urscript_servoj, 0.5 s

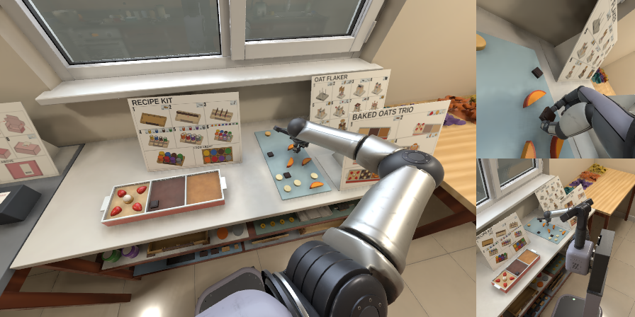R joints 133 77 31 93 -121 -74 97, 462 -500 47, 0 -1 -100, 26 -97 1, 11, tips 13 22 105, 12 55 106, 5 37 58, -8 34 52. Torso joints 658. Base. Head -26 49. Camera 121 -36 568, 59 -28 -76, -43 -90 0
servoj([2.3177, 1.3427, 0.5442, 1.6247, -2.1085, -1.2894, 1.6924])
rq_move(219)
set_thumb([0.013, 0.022, 0.105])
set_index([0.012, 0.055, 0.106])
set_middle([0.005, 0.037, 0.058])
set_ring([-0.008, 0.034, 0.052])
set_torso([0.658])
set_base([0.000, 0.000, 0.0000])
set_head([-0.4456, 0.8570])

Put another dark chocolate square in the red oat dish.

servoj([2.4022, 1.3041, 0.6367, 1.9372, -2.0857, -1.4582, 1.7215])
rq_move(255)
set_thumb([0.013, 0.031, 0.103])
set_index([0.014, 0.046, 0.104])
set_middle([0.005, 0.037, 0.054])
set_ring([-0.008, 0.034, 0.049])
set_base([0.000, 0.000, -0.0001])
set_head([-0.4466, 0.8569])
